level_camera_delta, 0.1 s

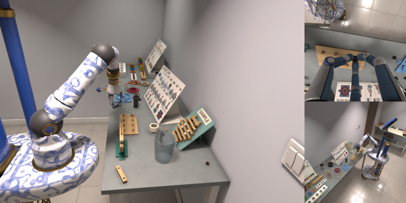R -200 591 1095, 1 100 1, 22 -1 98, 12, tips 0 -14 146, 12 7 146, -13 7 146. Base. Camera 701, 2 45 89, 100 -5 0

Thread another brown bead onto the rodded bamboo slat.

R517468442499503500488t500507497i491495495m510494494 B500500500
